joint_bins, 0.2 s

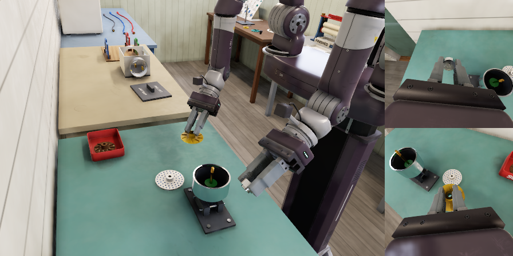R joints 15 13 83 84 135 48 -1, 427 -167 133, 66 37 -66, 50 -86 2, 20. L joints 0 18 48 107 0 -48 162, 520 190 235, 82 0 -58, -17 -95 -25, 27. Torso joints 823. Base. Camera 863 479 620, -48 -71 -52, -85 53 6

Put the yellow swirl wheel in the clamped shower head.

95 116 123 135 148 120 137 0 128 128 128 128 128 128 128 2 128 128 128 128
